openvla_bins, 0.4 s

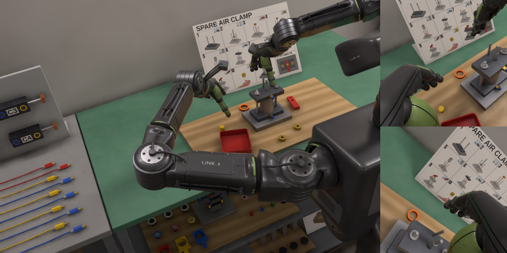R 246 -173 1290, 12 76 64, -40 -55 73, 96, tips 15 -12 123, 21 106 124, 4 106 125, -13 107 122, -28 104 103. L 112 -77 1236, 58 61 54, 9 61 -78, 96, tips 15 12 123, 21 -106 124, 4 -106 125, -12 -107 121, -28 -104 103. Base. Camera 910, -12 -77 -63

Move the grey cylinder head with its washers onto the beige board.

131 147 145 128 128 128 191 128 136 128 128 118 128 128 117 128 128 117 128 128 121 131 128 128 128 128 128 128 179 128 118 129 128 137 129 128 138 128 128 140 128 128 136 132 128 128 128
